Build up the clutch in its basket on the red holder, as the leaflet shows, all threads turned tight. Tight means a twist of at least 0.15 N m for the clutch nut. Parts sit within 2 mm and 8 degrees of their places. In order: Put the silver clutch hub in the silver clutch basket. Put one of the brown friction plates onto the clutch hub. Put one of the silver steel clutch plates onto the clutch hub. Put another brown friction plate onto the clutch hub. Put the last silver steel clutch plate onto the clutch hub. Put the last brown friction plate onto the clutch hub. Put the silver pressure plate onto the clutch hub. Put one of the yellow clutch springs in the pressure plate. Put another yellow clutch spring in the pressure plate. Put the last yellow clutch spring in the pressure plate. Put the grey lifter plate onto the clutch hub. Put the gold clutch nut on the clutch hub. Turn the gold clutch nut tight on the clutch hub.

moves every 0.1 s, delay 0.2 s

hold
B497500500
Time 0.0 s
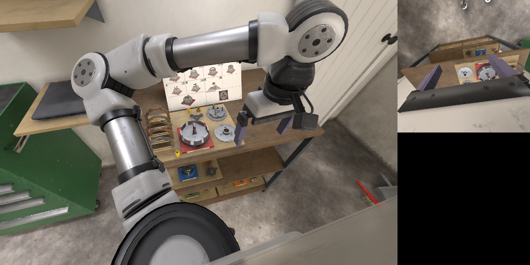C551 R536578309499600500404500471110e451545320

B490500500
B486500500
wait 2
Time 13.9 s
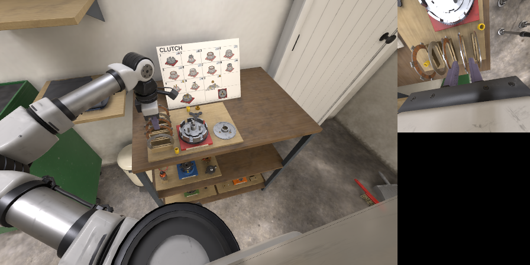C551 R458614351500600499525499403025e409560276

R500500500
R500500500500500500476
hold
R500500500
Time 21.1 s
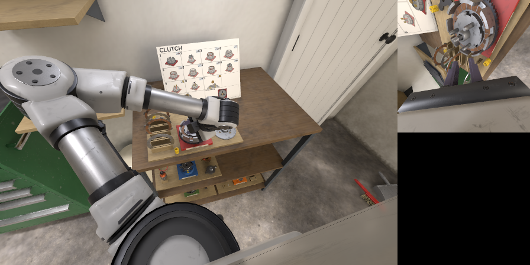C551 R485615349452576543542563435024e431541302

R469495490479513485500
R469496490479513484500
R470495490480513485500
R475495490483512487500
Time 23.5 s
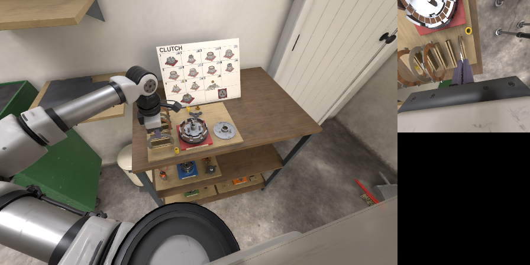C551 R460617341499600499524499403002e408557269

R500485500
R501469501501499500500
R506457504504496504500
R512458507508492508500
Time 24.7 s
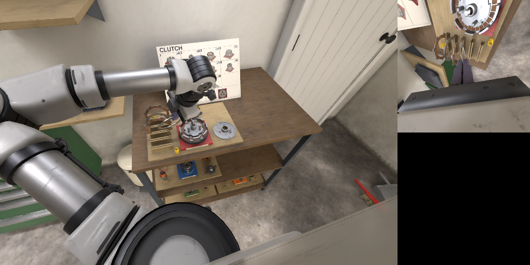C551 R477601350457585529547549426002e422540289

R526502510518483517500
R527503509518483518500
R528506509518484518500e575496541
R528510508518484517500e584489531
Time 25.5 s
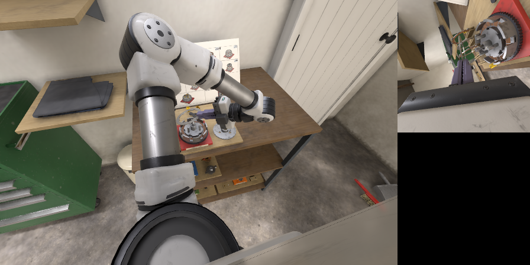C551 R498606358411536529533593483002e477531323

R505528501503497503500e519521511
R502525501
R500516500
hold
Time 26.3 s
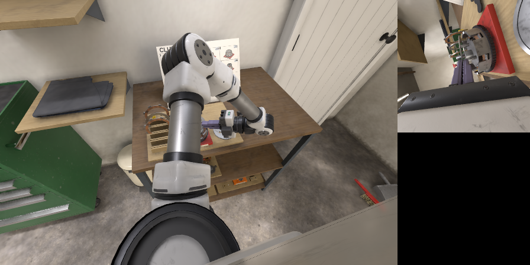C551 R502620358407528525527596493002e494540330

R500509500
R500508500500500501500
R500505500500500501500
hold
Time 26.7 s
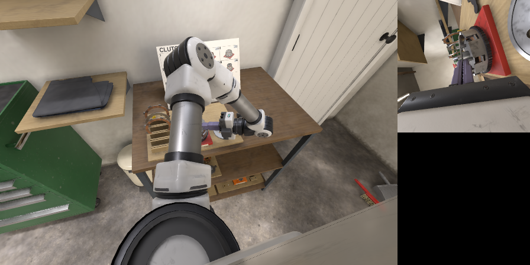C551 R502622358407527525526596492002e494542330

hold
hold
R500499500500500500511
hold
hold
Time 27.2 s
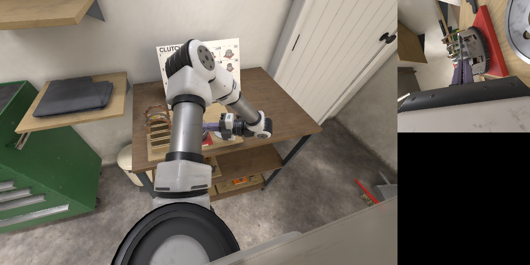C551 R502623358407526525525596492002e495544331

hold
hold
hold
R502500499
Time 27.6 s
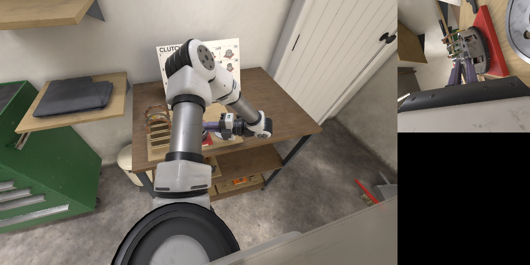C551 R502623358407526525525596492013e495544331

R506498498
R509497497e510495498
R510496497
R508497498
hold
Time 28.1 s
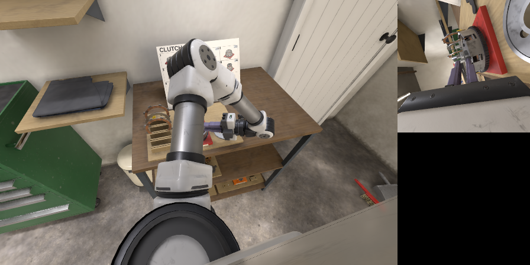C551 R504622358407526525525596492013e497543330

hold
hold
R500487500
R498474500499501499512e495476490
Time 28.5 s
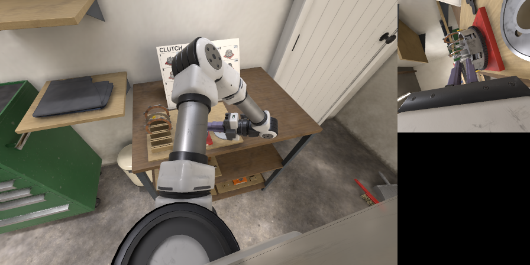C551 R506622357407526525525596492013e499542330

R490469502495505495500e480463483
R480474503490509490500e452469483
R472485505486512486500e430482483
R469496505484514485500e424492481
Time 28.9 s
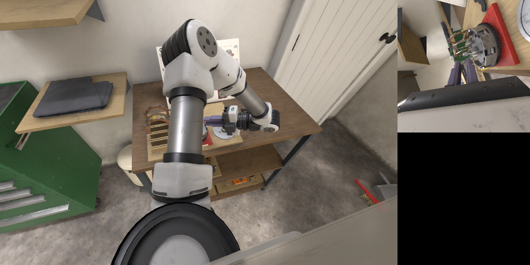C551 R503612358410532528529595486021e495534327

R470501505484515484500e427496475
R471501504484515484500e427502471
R471501503484515484500e426512467
R470501503484515485500e427524465
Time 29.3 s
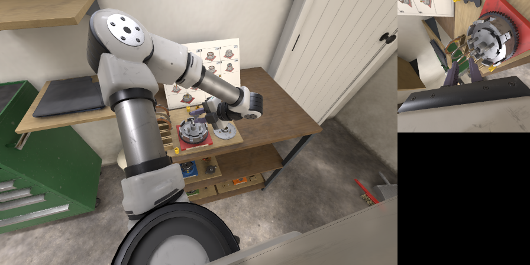C551 R491610359426558535543580459025e466529318

R470501502484515485500e431534463
R470501502484514484500e440534461
R470501501484514484500e450532460
R471500501484515485500e461528463
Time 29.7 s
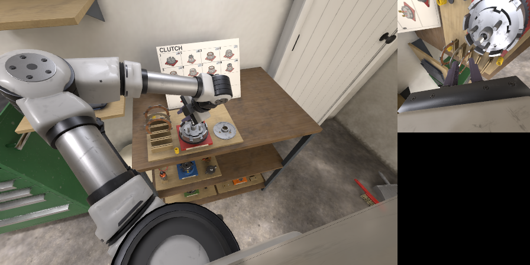C551 R479610360449580532547557433025e436537304

R471500501484515485500
R471499501485515484500
R472499500485515484500
R473498499485514485500
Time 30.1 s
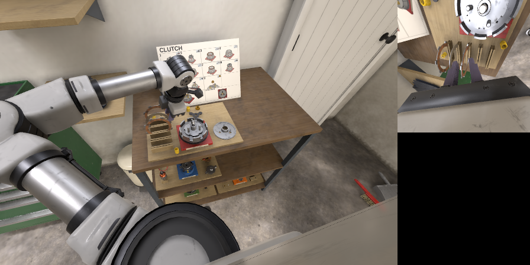C551 R467610361475595520541529414025e418549289

R477499499487512487500
R482499499490509490500
R490499499494506495500
hold
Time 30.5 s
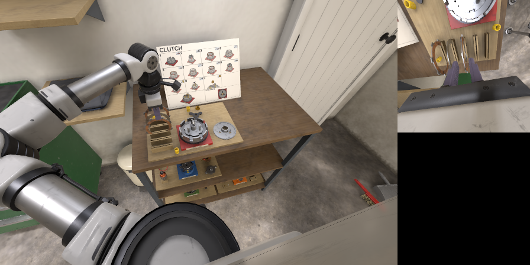C551 R457610361498600503527504404025e413557282

R500500500
hold
R500502500
R500507500
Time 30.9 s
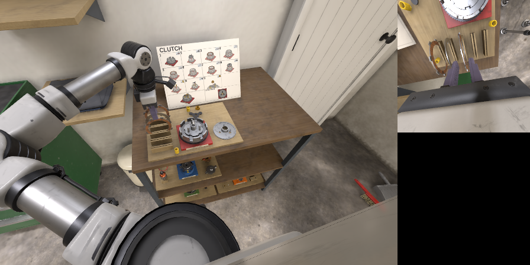C551 R455609360500600500524500403025e412558282

R500513500
R500516500
R500514500
R500509500
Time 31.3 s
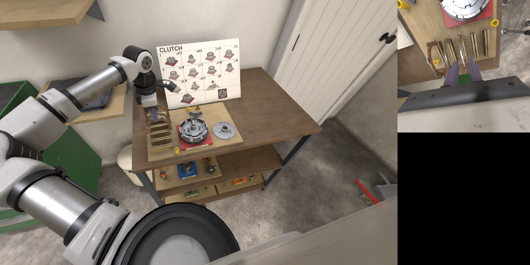C551 R455613360500600500524499403025e412560282

hold
hold
R500499500500500501476
hold
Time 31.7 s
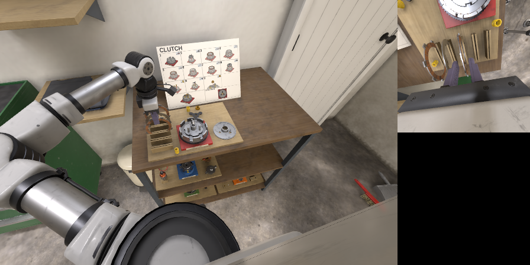C551 R455616360500600500524500403025e412561282

R501500500500500500500
hold
hold
hold
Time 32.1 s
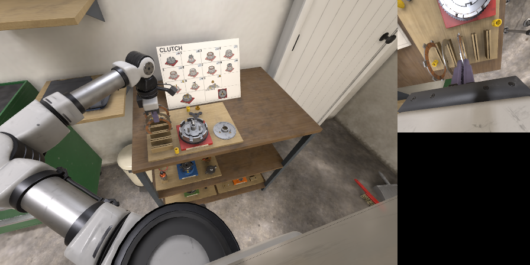C551 R455616360500600500524500403003e412561283

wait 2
R500487500
R501473500501499500500
R505460500504498502500
R510458500507496505500
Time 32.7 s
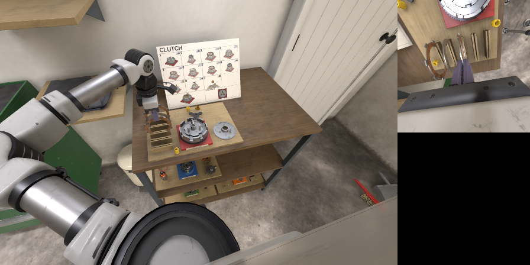C551 R455613360500600500524500403002e412560282

R518471500512492510500
R525488500517489513500
R529501500519488514500
R529506499519488514500e511490515
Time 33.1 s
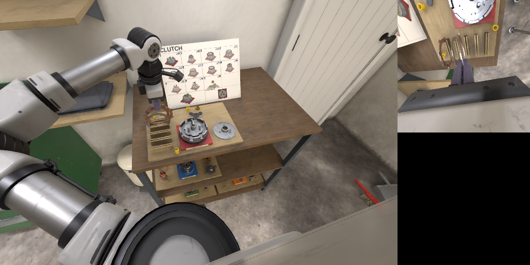C551 R459599360492599509530511405002e414550281

R529508498519488514500e513500526
R529508498520488514500e521496533
R529508498520488515500e530486538
R529507497519488515500e539485543
